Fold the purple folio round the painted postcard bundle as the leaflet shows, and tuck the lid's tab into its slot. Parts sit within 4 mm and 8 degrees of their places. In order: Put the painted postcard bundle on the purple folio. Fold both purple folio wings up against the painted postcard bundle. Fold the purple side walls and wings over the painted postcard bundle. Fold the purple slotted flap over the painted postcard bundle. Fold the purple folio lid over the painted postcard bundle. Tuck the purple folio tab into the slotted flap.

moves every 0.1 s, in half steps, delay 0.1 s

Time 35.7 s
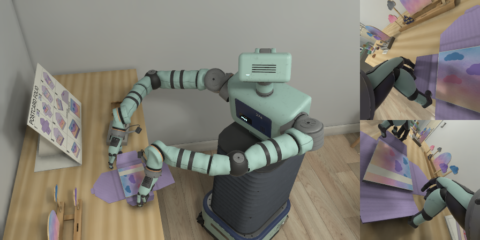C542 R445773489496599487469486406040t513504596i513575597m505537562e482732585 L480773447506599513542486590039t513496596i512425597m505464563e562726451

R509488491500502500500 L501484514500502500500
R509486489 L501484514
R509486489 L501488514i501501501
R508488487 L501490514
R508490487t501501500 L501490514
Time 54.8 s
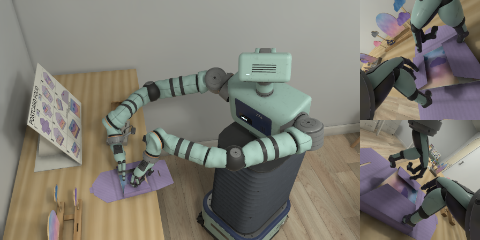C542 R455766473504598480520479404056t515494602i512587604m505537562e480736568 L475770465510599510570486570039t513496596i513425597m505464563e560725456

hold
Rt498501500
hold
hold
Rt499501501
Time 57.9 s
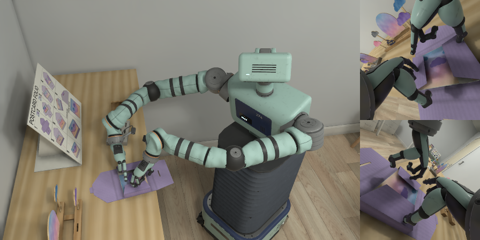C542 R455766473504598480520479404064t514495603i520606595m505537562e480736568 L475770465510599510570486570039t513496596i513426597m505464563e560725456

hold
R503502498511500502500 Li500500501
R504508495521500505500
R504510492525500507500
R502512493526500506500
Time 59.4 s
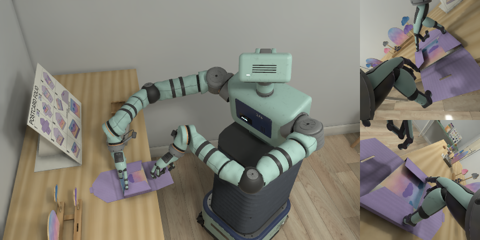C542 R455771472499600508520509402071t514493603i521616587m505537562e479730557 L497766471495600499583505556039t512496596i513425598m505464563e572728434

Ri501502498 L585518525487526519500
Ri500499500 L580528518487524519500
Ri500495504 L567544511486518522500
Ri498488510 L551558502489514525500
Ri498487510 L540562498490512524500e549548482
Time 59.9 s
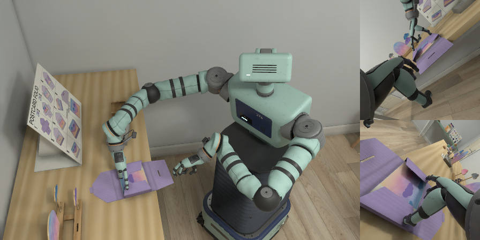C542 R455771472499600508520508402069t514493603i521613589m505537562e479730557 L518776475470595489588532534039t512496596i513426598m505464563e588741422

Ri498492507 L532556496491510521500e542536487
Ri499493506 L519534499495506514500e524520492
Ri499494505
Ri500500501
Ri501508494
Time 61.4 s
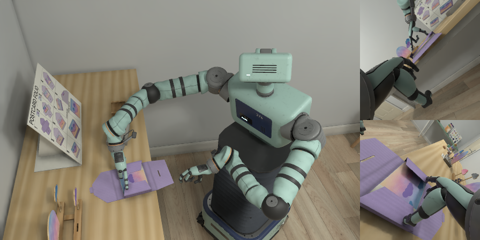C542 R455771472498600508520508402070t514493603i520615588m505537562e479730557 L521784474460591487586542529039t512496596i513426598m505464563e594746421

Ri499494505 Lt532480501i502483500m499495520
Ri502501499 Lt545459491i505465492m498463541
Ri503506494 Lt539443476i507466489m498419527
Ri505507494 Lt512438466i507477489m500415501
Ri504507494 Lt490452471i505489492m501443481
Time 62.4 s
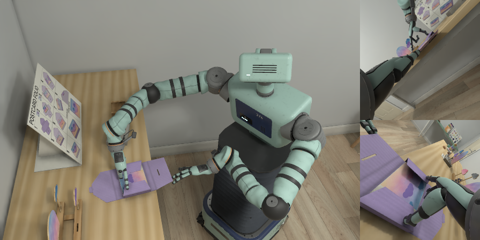C542 R455771472498600508520508402072t513493603i521618585m505537562e479730557 L521784474460591487586542529008t549420570i523387589m503412606e594747421

Ri495492507 Lt478513509i502520513m501555451
Ri497487510 Lt486508504
Ri501485511 Lt493504501i501508504
Ri505486509 Lt498502500m500500494
Ri508492505 Lt500503501m500499496
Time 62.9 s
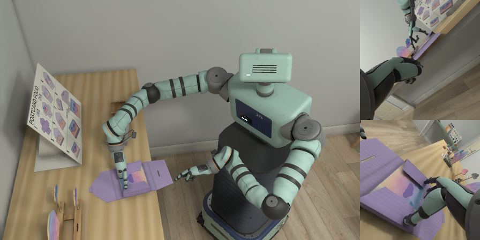C542 R455771472498600508520508402064t513493603i518603596m505537562e479730557 L521784474460591487586542529000t528432579i524407602m504467557e594747421

Ri509502499 Lt500502500
Ri507510494
Ri502517487 Lt499501500
Ri494517485
Ri486512488
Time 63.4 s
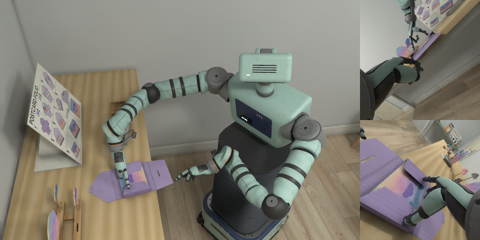C542 R455771472498600508520508402069t513493603i527612591m505537562e479730557 L521784474460591487586542529000t528434579i524407602m504466554e594746421

Ri485506492
Ri492497501
Ri503493507
R501504502i511490509 L496500498
R501508502i514492507 L485504493
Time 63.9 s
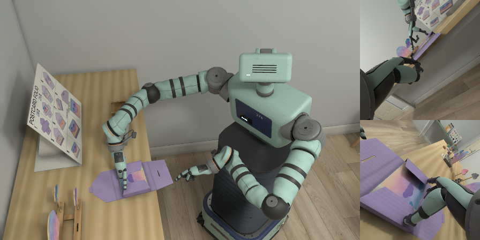C542 R455771472498600508520508402069t513493603i515613590m505537562e479730557 L521784474460591487586542529000t527435579i524407602m504466554e594746421

R501510502i514497501 L478506494500502500500
Ri513505494 L478504494
Ri504507494 L484496495
Ri493508493 L493486498500500497500
Ri486508493 L498476501501500494500e492476496
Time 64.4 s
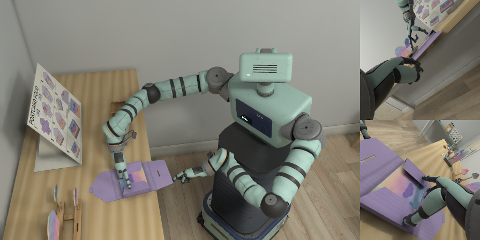C542 R455771472498600509520509402069t513493603i531611591m505537562e479730556 L516785472460591487586542528000t527435579i524408602m504466554e592745421

Ri486507492 L497466500503500490500i500499499
Ri486506492 L494462499505500486500
Ri489505492 L492460499505500484500i500499499
Ri495503495 L489460495505500484500
Ri506501500 L488466497505500486500
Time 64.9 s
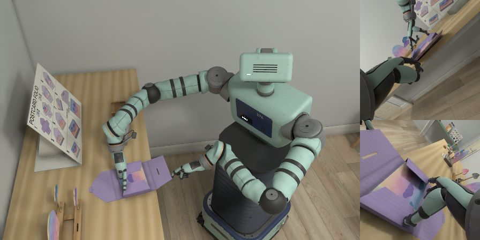C542 R455771472498600509520509403072t513493603i510617584m505537562e480730556 L515776472471595491591531529000t527435579i524408602m504466554e589737420

Ri510496506 L490474497503500490500
Ri514492509 L494486499501500494500
Ri513487511
Ri512484510
Ri507488507
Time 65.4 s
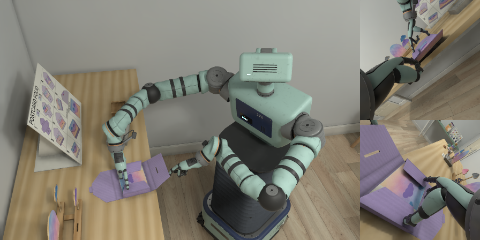C542 R455771472498600509520509403068t513493603i526608593m505537562e479730556 L513772471477597492592525530000t527435579i524408602m504466554e587732420

Ri498497502
Ri488508495
Ri487514489
Ri487514488
Ri487514485
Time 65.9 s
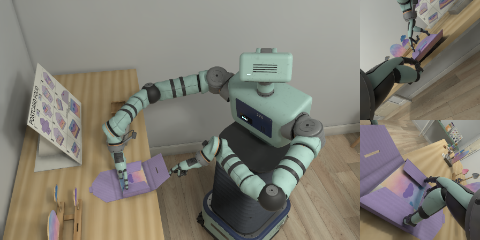C542 R455771472498600509520509403070t513493603i517613589m505537562e479730556 L514772472477597492592525530000t527435579i524408602m504466554e587732420

Ri491506493
Ri501499502
Ri509493509
Ri514486514
Ri513482514
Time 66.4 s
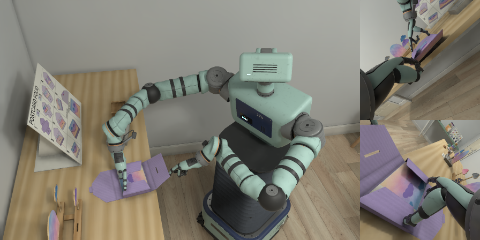C542 R455771472498600509520509403071t513493603i516616587m505537562e479730556 L514772472477597492592525530000t527435579i524408602m504466554e587732420

Ri511480512
Ri507485507 Li501499500
Ri501499500
Ri493515491 Li501499500
Ri488519488 L494488499500500497500i500499500
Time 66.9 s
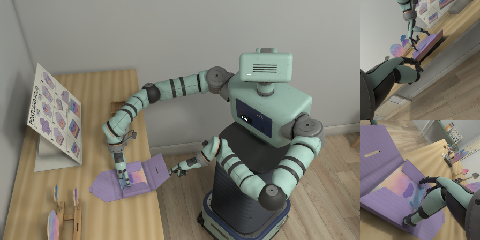C542 R455771472498600509520509403064t513493603i527601598m505537562e479730556 L513772471477597492592525530000t527435579i525408602m504466554e587732420

Ri487518486 L486474498502500493500
Ri486514484 L478464494504500492500e487464502
L474460492504500492500i500498499
Ri500499501 L469464491501500494500
Ri508492510 L465472489i500498499
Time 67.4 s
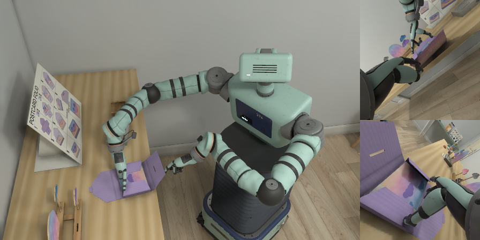C542 R455771472498600509520509403074t513493603i510621579m505537562e479730556 L507764470483598495594518530000t527435579i524407602m504466554e584724421

Ri512489513 L461484487
Ri513486512 L458496486
Ri512483512 L458506486500500500500
Ri509482510 L457510485i499500500
Ri503489506 L458512486
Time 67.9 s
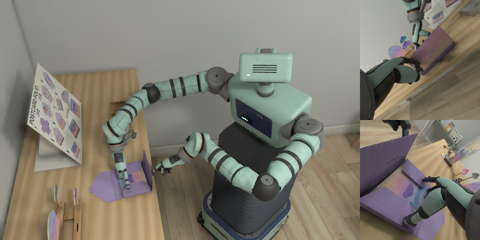C542 R455771472498600509520509402065t513493603i527603597m505537562e479730556 L497764466484599495594517530000t527435579i524406602m504466554e581724423

Ri494503499 L462516488
Ri488517489 L471520491i501500500
Ri488519487 L480522493i501500500
R501506502i486516485 L488522497
R501504502i496506494 L493520498i501500500
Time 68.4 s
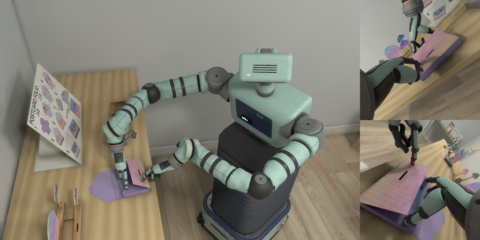C542 R455771472498600509520509403070t513493603i518614589m505537562e479730556 L489769463483598494594517530000t527435579i524407602m504466554e578727427

R501502502i503498502 L497516500
Ri507494506
Ri505495505
Li500501500
Ri504503498
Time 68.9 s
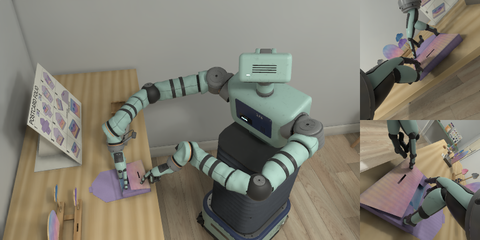C542 R454771472498600509520509402068t514493603i519610592m505537562e479730557 L488772463483598494594518530000t527435579i524407602m504466554e577729428

Ri505506494
Ri505506493
R503508500i500500499 L503500500
R504510502i498497503 L502502499
R504510502498504501500i497496505 L501502494500504500500
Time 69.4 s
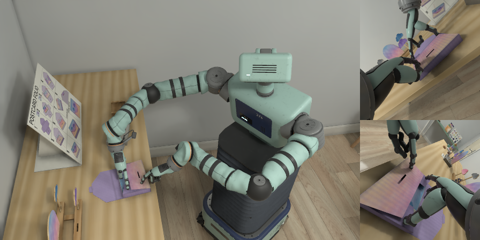C542 R455771472498600509520509402071t513492603i523614587m505537562e479730557 L488772463483598494594518530000t527435579i524407601m504466554e578729428

R502508503497508500500 L501500492500510500500
R505508504496512498500i498498502 L501498487500512500500
R507508502496514498500i497496503 L501498484500512500500i499502501
R508508504497514500500 L499498486502512499500
R507508502497510500500i498498501 L500498490502510499500
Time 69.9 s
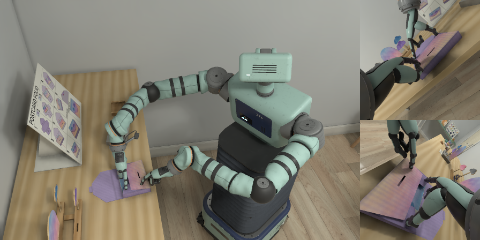C542 R455771473498600510510510401067t506493602i520610592m505537562e479730559 L488772460482598497596518520000t527435579i525408602m504466554e580729425

R507508502496506498500i499498500 L501500492
Ri500500499 L502500496499502498500
Ri502502499 Li498501500
hold
Ri503500501
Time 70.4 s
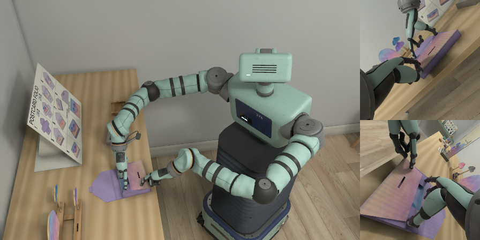C542 R456771473499600510508510401067t506494602i520610591m505537562e479730559 L488772459483598497597518517000t527435579i524408602m504466554e581729424

Ri502500500 Li499502501
Ri502500500 Li499502501
hold
Ri500501499
Ri499505495
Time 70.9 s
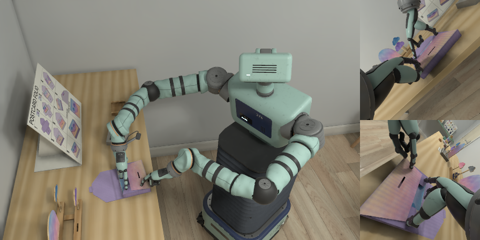C542 R456771473499600510508510401067t507493602i522610592m505537562e479730559 L488772459483598497597518517000t527435579i524408602m504466554e581729424

hold
hold
Ri500499501
hold
hold
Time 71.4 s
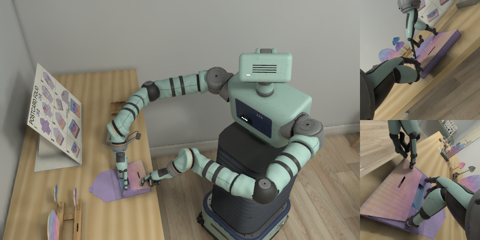C542 R456771473499600510508510401068t507493602i521611591m505537562e479730559 L488772459483598497597518517000t527435579i524408602m504466554e581729424

R505508504i500501498 L505498504 B502500500
R509508509i500504496 L508498507 B505500500
R514508512i500507493 L511500509 B507500500
R518508514 L515500514i500501501e503496498 B509500500
R520508517i500504496 L519500516 B512500500
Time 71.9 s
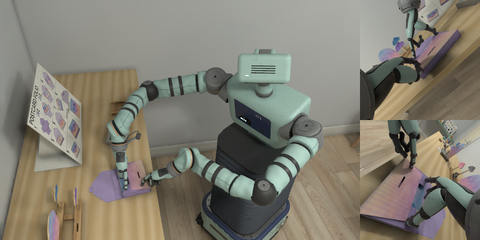C542 R456771473499600510508510401070t507493602i521615588m505537562e477729560 L488772459483598497597518517000t527435579i524408602m504466554e579729422

R521508519i500498502 L520500517 B513500500
R524508520i500496504 L520500517i500501500 B514500500
R525506521 L523500518 B515500500
R525506521i500497502 L521500519 B514500500
R523506521 L521498519 B513500500
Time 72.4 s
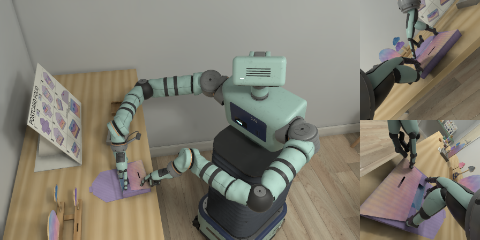C542 R456771473499600509508510401069t508493602i521612591m505537562e472729562 L488772459482598497597518517000t527435579i524408602m504466554e576729417

R523506521i500498501e500498524 L521498519 B513500500
R520506517i500498501 L516498515i500501501 B511500500
R517508513 L513498511 B508500500
R513506511i500500501 L510498507 B506500500
R509506506i500497503 L506500505
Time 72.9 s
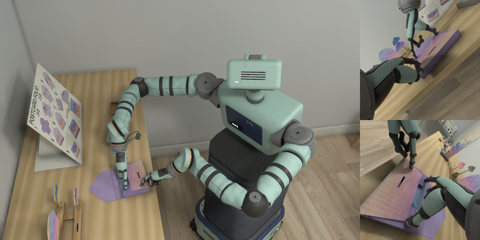C542 R456771473499600510508510401068t508493602i521610592m505537562e467727563 L488772459483598497597518517000t527435579i524408602m504466554e571730412

Li500502500
Ri500499501
Ri500502498 Li500501500
Ri501505496
Ri501506494
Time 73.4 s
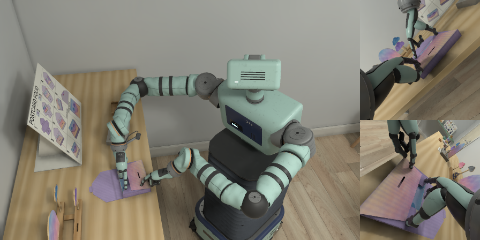C542 R456771473499600509508509401067t508493602i520608594m505537562e467727563 L488772459483598497597518517000t527435579i524408602m504466554e571730412

Ri500507493
Ri500502498
Ri500499501
hold
hold
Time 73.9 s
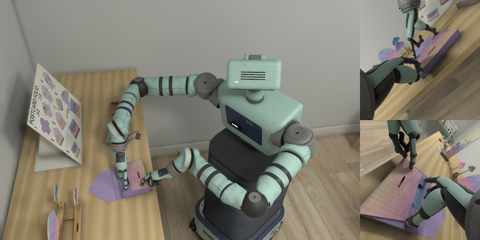C542 R456771473499600510508510401069t508493602i521611591m505537562e467727563 L488772459483598497597518517000t527435579i524407602m504466554e571730412

R503498500500500500500i500501498 L503498500500500500500
R490486497500504500500t505507499i492478513
R473466490497510500500t504513492i492468511
R466462488497520500500t501515488i494471506 Li500502501
R468478486498530501500t500511490i498484497 L503502500
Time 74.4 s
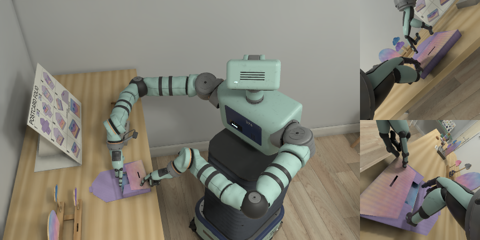C542 R451767471500600510503510401045t513503599i513586604m505537562e467725562 L488772459482598497597518518000t527435579i524407602m504466554e571730412

R471494487498534501500t500504495i499490490 L503506500
R471500487498536501500i500492494 L500508500
R468500486498536501500t500508499i501488501m500500499 L500508500
R466500488498536501500t500499499i500501499m500499500
R466502488500536503500t500500499i500500495
